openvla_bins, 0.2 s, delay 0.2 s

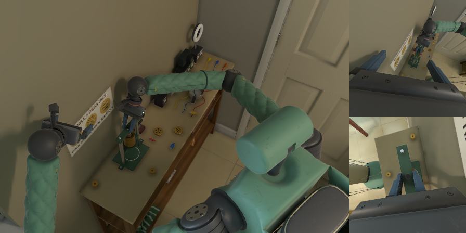R -214 51 1502, -26 86 44, -87 -40 27, 28. L -342 23 1107, 8 -26 96, 97 25 -1, 110. Camera 1467, 3 -60 -80

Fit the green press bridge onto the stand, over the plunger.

128 128 128 128 129 128 97 128 128 128 128 128 128 255
